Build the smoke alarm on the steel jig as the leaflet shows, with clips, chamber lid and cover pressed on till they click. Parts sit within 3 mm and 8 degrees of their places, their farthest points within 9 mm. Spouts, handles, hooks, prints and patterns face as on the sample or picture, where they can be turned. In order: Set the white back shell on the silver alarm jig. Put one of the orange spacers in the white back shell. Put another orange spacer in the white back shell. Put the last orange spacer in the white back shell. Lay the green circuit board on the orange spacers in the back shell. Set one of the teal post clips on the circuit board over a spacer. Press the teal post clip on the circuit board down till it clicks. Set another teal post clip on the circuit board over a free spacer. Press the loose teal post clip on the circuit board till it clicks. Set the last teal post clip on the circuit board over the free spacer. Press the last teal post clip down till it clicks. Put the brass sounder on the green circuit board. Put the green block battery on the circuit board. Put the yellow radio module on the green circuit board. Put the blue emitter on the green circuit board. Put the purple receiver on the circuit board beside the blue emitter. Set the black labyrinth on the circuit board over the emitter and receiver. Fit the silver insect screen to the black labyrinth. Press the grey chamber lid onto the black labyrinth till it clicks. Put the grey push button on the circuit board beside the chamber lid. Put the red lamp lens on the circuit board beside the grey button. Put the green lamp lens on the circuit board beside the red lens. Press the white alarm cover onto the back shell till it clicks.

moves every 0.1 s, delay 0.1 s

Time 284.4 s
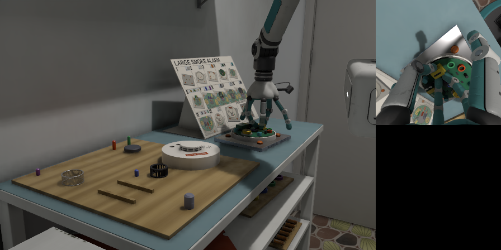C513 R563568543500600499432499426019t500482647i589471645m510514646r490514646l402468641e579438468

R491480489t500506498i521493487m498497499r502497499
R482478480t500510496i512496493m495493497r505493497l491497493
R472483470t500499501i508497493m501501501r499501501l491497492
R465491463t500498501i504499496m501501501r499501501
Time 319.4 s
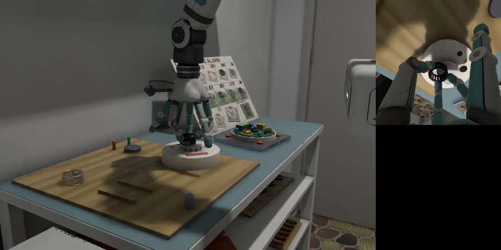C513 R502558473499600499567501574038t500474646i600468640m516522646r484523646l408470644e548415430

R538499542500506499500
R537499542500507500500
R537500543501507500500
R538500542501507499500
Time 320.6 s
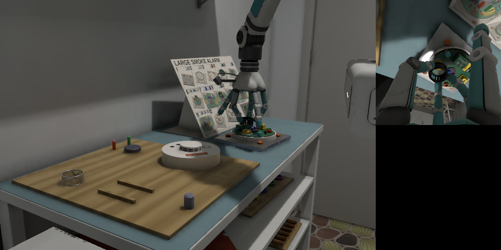C513 R550559528499600499586501550038t500474646i600468640m516522646r484523646l410471645e572425457

R516505517501503500500
R510505508
R504502503m493493496r507493496l501500500
R501500500
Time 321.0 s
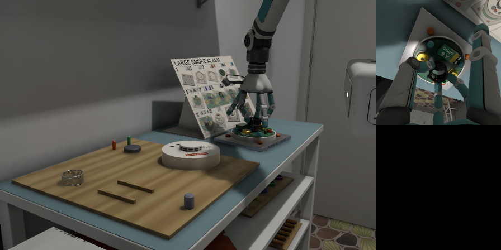C513 R556561535500600500588501547038t500474646i600468640m516522646r484523646l410471645e575430462

hold
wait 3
R500498498
R500498497
hold
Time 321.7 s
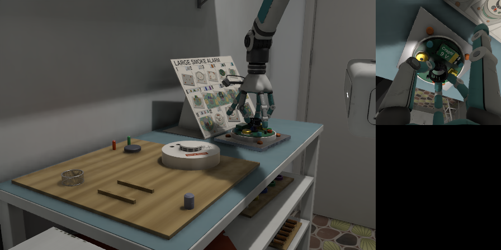C513 R556561535500600500588500547038t500474646i600468640m516523646r484523646l411471645e575430462

hold
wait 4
R500501499
R500504499500500499500
R500507499
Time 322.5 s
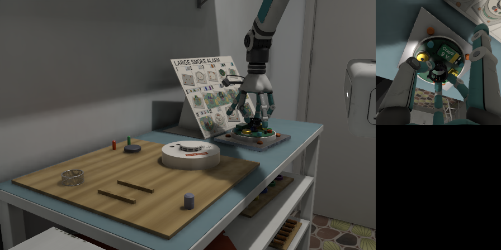C513 R556561535500600500588500547038t500474646i600468640m516523646r484523646l411471645e575430462

R500508498
R501506499
R501504499
R501503499
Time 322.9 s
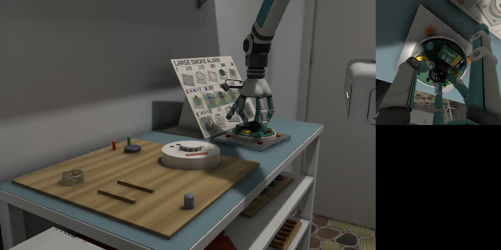C513 R556565535501600500588500547038t500474646i600468640m516523646r484523646l411471645e575432463

R500503498
Rm494492496
hold
hold
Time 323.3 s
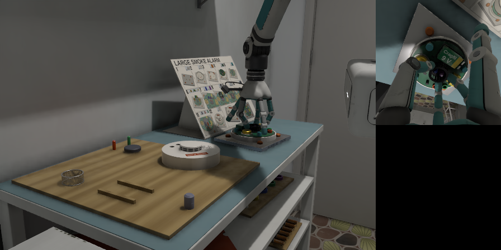C513 R556566535501600500588499547038t500474646i600468640m516523646r484523646l411471645e574433464

R501499499t500505498m497496498r504496498
Rt500501500m499500500r500499500
Rt500499500m500501500r499500500
Rm500501500r499501500
Rt500499500
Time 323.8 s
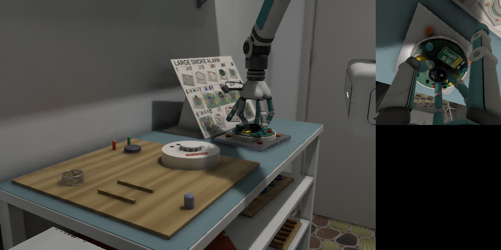C513 R556566535501600500588499547041t500473647i600468640m517524646r483524647l411471645e574433464

Rt500499500m501501500r500501500
Rt500496500m503503500r498504500
Rr498503500
Rm502503500
Rm502503500r500500499
R501495499r500499500
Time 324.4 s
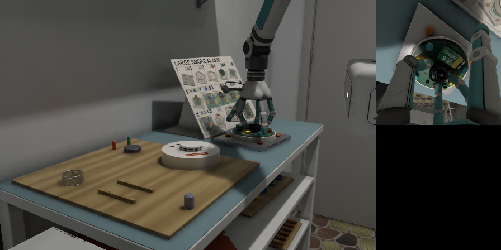C513 R556566535501600500588499547048t500469647i600468640m518525646r481527647l411471645e574433464

R501490499m502503501
R496484495t500496500i505498496m502504501r498502501l491497495
R486479487t500495500i507498495r498503500l487496492
R475480478i510497492m501502500l487496492
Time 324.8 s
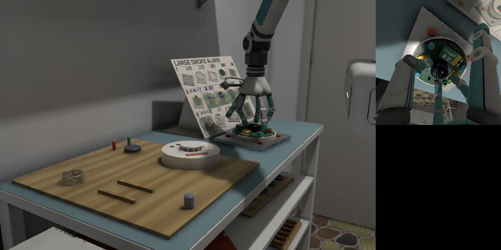C513 R554562534501600500588500547052t500467647i601467639m521529647r480527647l408470643e574431462

R466486470l487496492
R460493465t500499500i506498494r499501500l491497494
R458497463500501501500i504498496r499501500l492497494
R458499463l495498495
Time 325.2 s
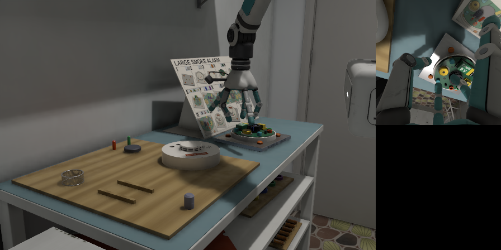C513 R539557521501600500588499547057t500464647i610465632m521530646r479529646l392465634e568424454

R459499464i502499498l494498494
R459499464l496499496
R458499465499501500500
R458498465l496499496
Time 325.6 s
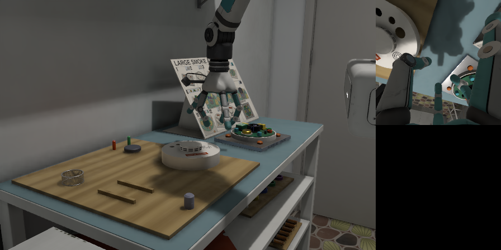C513 R521557505500600500589500546058t500463647i612463630m521530646r478530646l391465633e560421447

R458499464l496499496
R459499465
R458499465500501501500
R458499465
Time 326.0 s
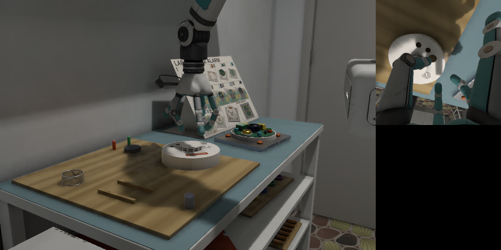C513 R502557490501600500589499546058t500463647i612463629m521530646r478530646l391465633e551420440

R458499465
R458499466
R458499467
R458500466
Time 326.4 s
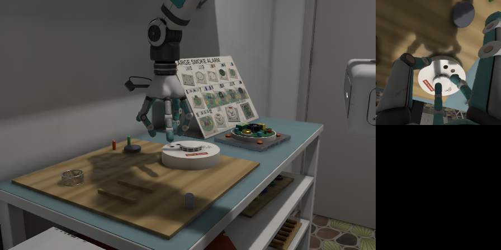C513 R484557475500600500589500545058t500463647i612463629m521530646r478530646l391465633e542422432

R457499467500501500500
R457499467
R458499467
R457499467
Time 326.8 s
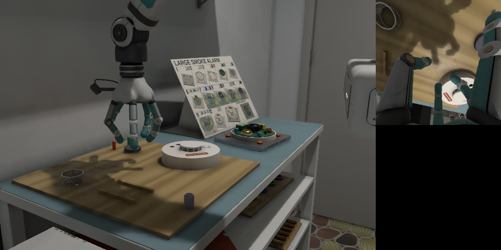C513 R465557460501600500590499544058t500463647i612463629m521530646r478530646l391465633e533426425

R457500468499501501500
R458502468
R459505469
R464509473
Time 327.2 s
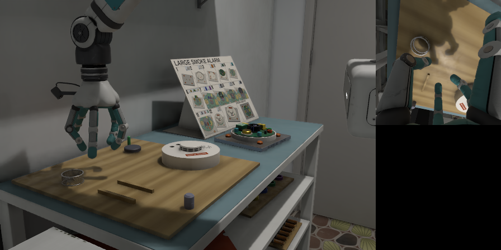C513 R446558446501600500590499543058t500463647i612463629m521530646r478530646l391465633e524433418

R472514479
R482515486
R492513493
R499508498500501501500
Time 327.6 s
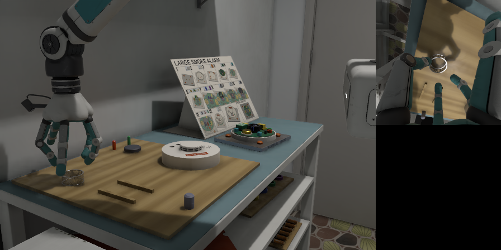C513 R435564438501600500590499543058t500463647i612463629m521530646r478530646l391465633e516444414

R501503501
hold
hold
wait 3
R502499502
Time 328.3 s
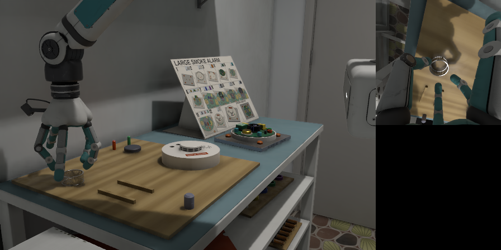C513 R435566438500600500591500542058t500463647i612463629m521530646r478530646l391465633e516445414

hold
hold
hold
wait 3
R501502501
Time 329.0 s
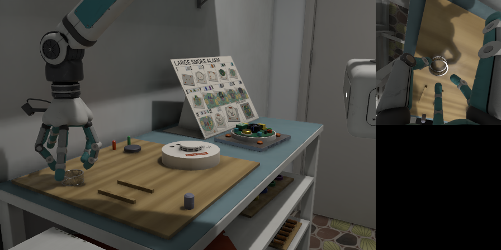C513 R435566438500600500591500542058t500463647i612463629m521530646r478530646l391465633e516445414

R501506501
R502509501
R501510500
R501508500
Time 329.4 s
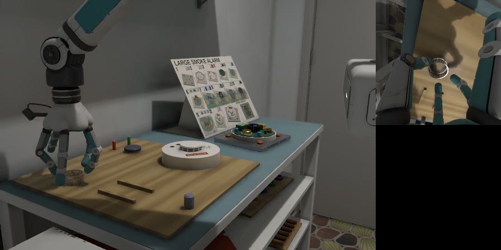C513 R435569438500600500591500542058t500463647i612463629m521530646r478530646l391465633e515447415

R501506500
R502503501
hold
hold
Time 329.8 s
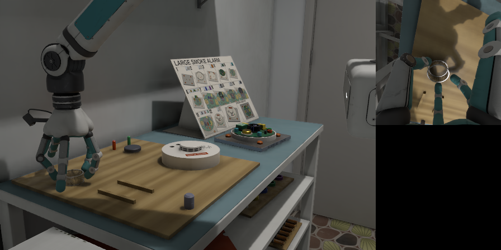C513 R435572438500600500591500542058t500463647i612463629m521530646r478530646l391465633e514449415

Rt500502500m500499500r501499500
R501499500t500505500m498496500r503496500
Rt500505500
Rt500505500m497496500r503496500
Rt500505500m497496500r503496500
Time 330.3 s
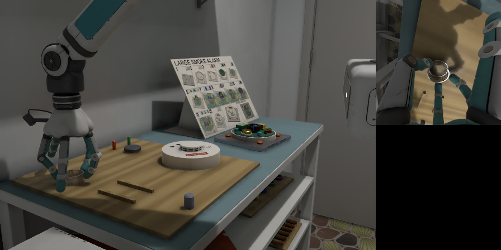C513 R435572438500600500591500542050t500468647i612463629m520527646r480527647l391465633e514449415

Rt500505500m497496500r503496500
Rt500502499m499499499r501499499
Rt500505497i498501502m498497498r502497498l497499497
R501498500t500507496i494502505m497495497r504495497l501500501
R501493500t500507497l504501503
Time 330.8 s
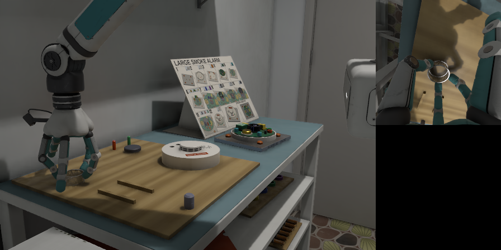C513 R435572438500600500591500542046t500470647i612464630m519526646r481525646l392465633e514449415

R502486501i494502505m496495498l506502504
R508476506i494502505l506502504
R515469512i494502505l506502504
R526470521i494502504l506502504
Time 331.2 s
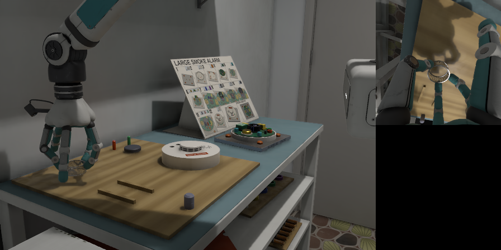C513 R437564440500600500591500542045t500470646i604466636m518525646r482525646l398467638e516445415

R537479528i494502504l507502504
R543488533i494502504l507502504
R544494535i493502504l506502503
R544497535i493502504l506502503
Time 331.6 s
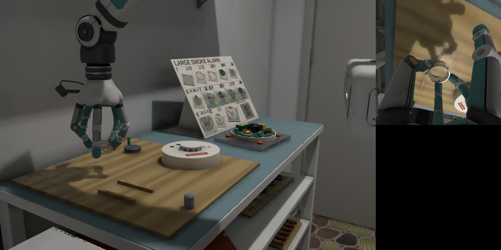C513 R452557452500600500591500542045t500470646i598468641m518525646r482525646l405469642e525432419

R544499534
R544499534i496502502
R544499535
R544499534
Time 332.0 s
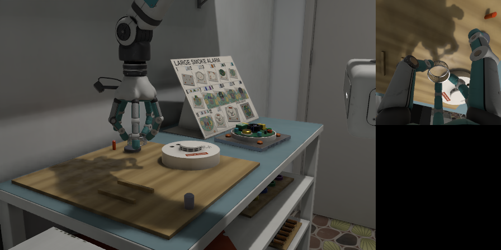C513 R471557467500600499591500542045t500470646i591470644m518525646r482525646l410471645e534426427

R544499534
R544499534
R544499535
R544499534
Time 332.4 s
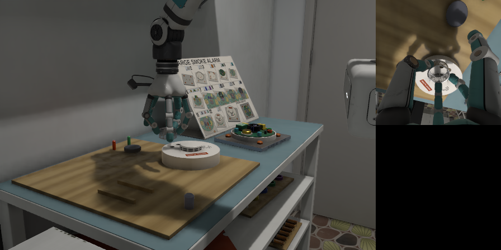C513 R489556482500600499591501542045t500470646i590471645m518525646r482525646l410471645e543422434

R544499534
R543499533
R543499534
R544499534
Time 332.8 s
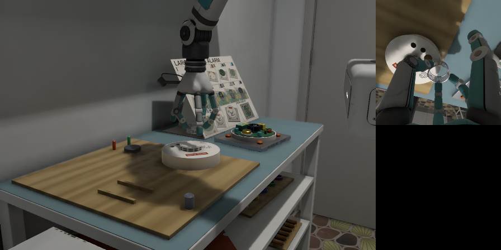C513 R508556497500600499590501543045t500470646i590471645m518525646r482525646l410471645e552421441

R544499534
R543499533
R543500533
R544500533
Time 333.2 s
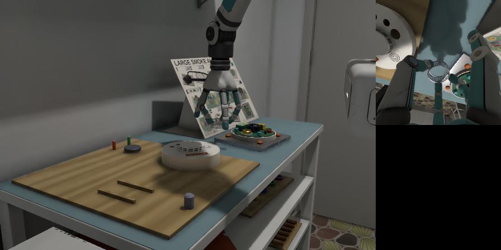C513 R526556512500600499591501542045t500470646i590471645m518525646r482525646l410471645e561421448

R544499534
R543500533
R541501531
R535503527
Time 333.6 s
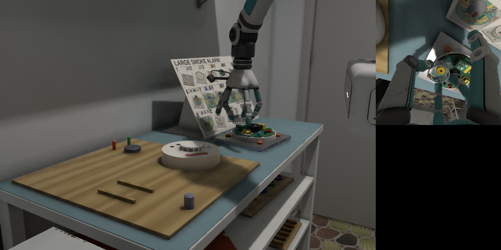C513 R545557527500600499591501542045t500470646i590471645m518525646r482525646l410471645e569425455

R528503521
R519504513
R511504507
R504503502
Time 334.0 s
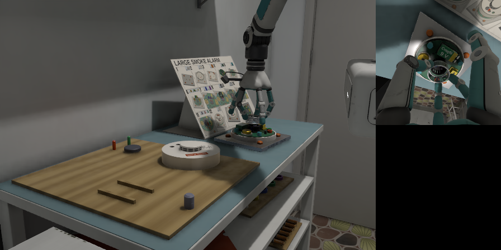C513 R555559535500600499591500542045t500470646i590471645m518525646r482525646l410471645e575429461

hold
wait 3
R501499498
R500499497
R500498497
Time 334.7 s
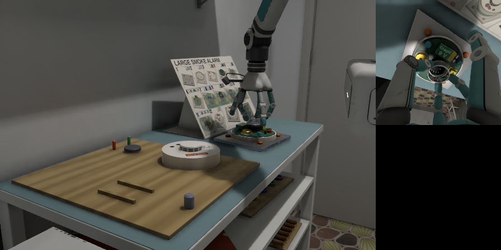C513 R556560536500600499591500542045t500470646i590471645m518525646r482525646l410471645e575430461

hold
hold
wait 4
R500500498
R500501497
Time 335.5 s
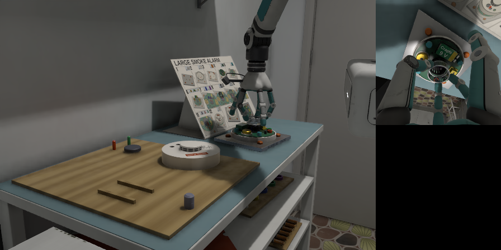C513 R556560535500600500591500542045t500470646i590471645m518525646r482525646l410471645e575430461

R500502497
R501504498
R501506498
R501508499
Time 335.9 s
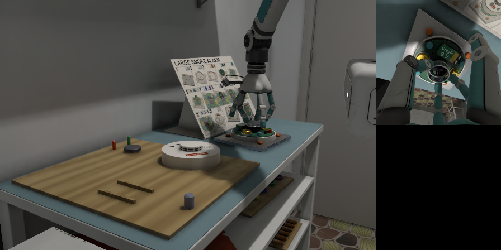C513 R556561535500600499591500542045t500470646i590471645m518525646r482525646l410471645e575430462

R500509499
R500509499501500500500
R500506499
R501503498
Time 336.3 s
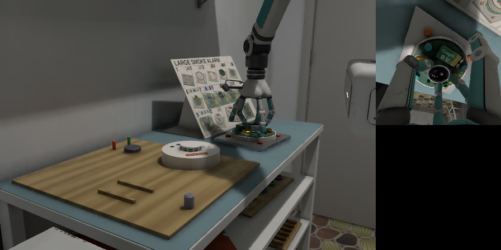C513 R555566535500600500591500542045t500470646i590471645m518525646r482525646l410471645e575433463

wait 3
Rt500503499i499500500m498497499r502497499
Rt500501500i501500500m500499500r500499500
Rt500499500i501500500m500501500r500501500
Rm501501500r499501500
Rt500499500i499500500m501501500r499501500
Rt500499500m501502500r499501500
Rt500497500m502504500r498503500
Rm503504500r499502500
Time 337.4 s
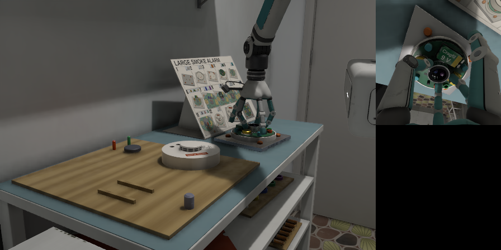C513 R556566535500600500591500542049t500468647i590471645m519526646r481527646l410471645e574433463

hold
Rm503504501
R501496499m503505501
R501491499
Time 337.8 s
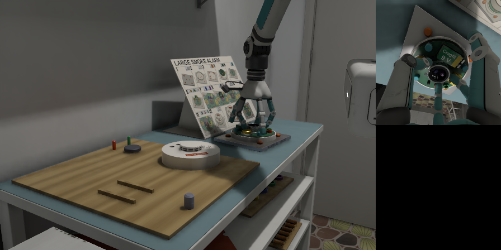C513 R556566534500600500591500542053t500466647i590471645m520527645r480528646l410471645e574433463

R495485494t500498500i506498497m504506501r499501500l495498497
R483481485t500497500i514495492m501501501r499502500l487496493
R471483475i516495490m500499500l487496492
R464489468i514495490m499498500r499501500l487496492
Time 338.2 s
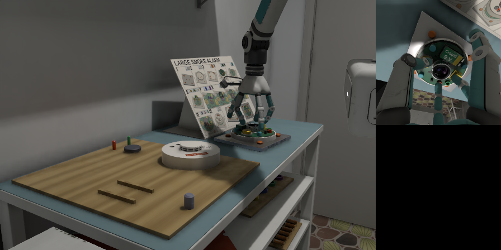C513 R552561532500600500591500542058t500464647i595469642m523533646r479529646l406469643e573429460

R460495465i511496492l488496491
R458497464l490497492
R457498464500501500500i504499496
R457499466500503501500
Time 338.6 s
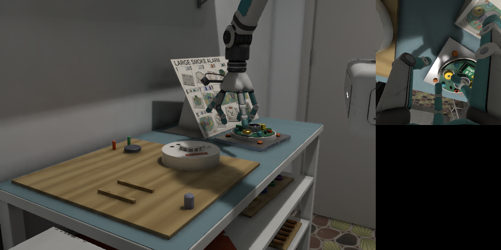C513 R535558518501600501591499542059t500463647i611464631m522531646r478530646l390464632e565423452

R456499468499505501500i502499498l498499498
R454499470499505500500i502499498
R452499473500505500500
R451499476500505501500i503499497
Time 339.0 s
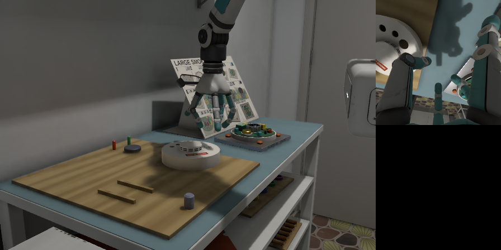C513 R516558504501600500593499537059t500463647i610464632m522531646r478530646l388464630e556422446

R450499480500505501500
R448499485500505501500
R447500491499505500500
R446500497499505500500
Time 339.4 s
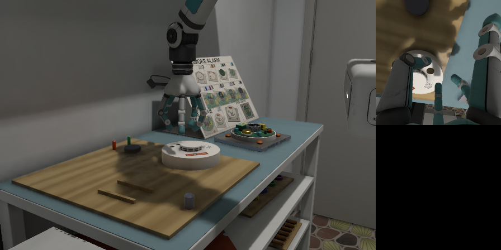C513 R494558495500600501596499530059t500463647i611464631m522531646r478530646l388463630e545426441

R447502501500505501500
R448506503500505501500
R455512503500505501500
R466518502500504501500
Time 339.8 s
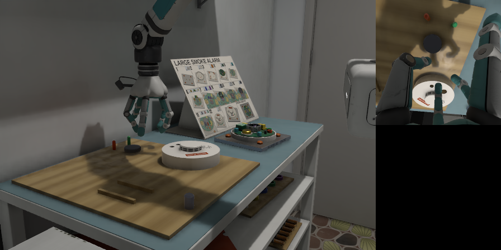C513 R470560495501600500598499522059t500463647i611464631m522531646r478530646l388463630e534438441

R480518501
R491515500501501501500
R498509500
hold
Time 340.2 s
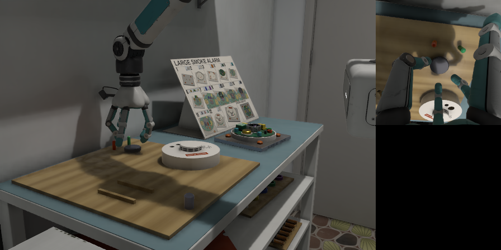C513 R460567495501600500598499518059t500463647i611464631m522531646r478530646l388463630e528450442

hold
hold
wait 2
R502499501
hold
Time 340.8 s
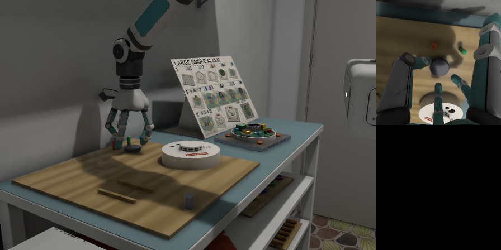C513 R460568495500600500598500518059t500463647i611464631m522531646r478530646l388463630e528451442

hold
R501499500
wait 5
R501503500
R501506501
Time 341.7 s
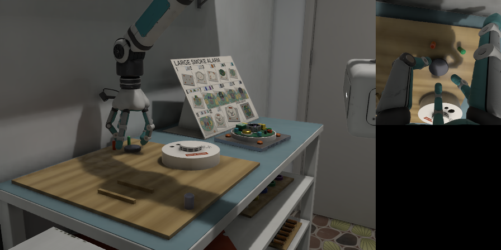C513 R460568496500600500598500518059t500463647i611464631m522531646r478530646l388463630e528451443

R501509501
R501510500
R501509500
R501506500
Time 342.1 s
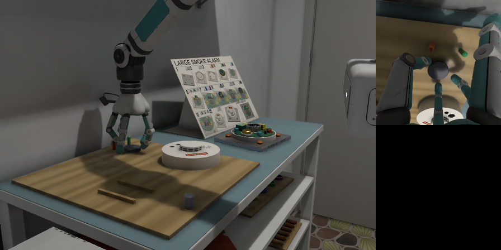C513 R460572496500600500598500518059t500463647i611464631m522531646r478530646l388463630e527454443

R500503500
hold
hold
Rt500502500m499499500r501499500
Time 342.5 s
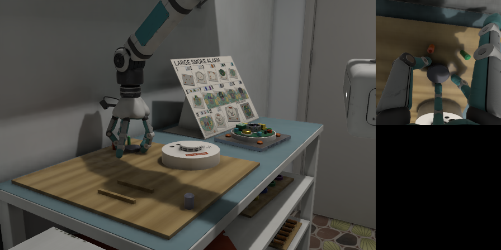C513 R460574496500600500598500518059t500463647i611464631m522531646r478530646l388463630e527455444

Rt500505500m497496500r503496500
hold
Rt500505500m497496500r503496500
Rt500505500m497496500r503496500
Rt500505500m497496500r503496500
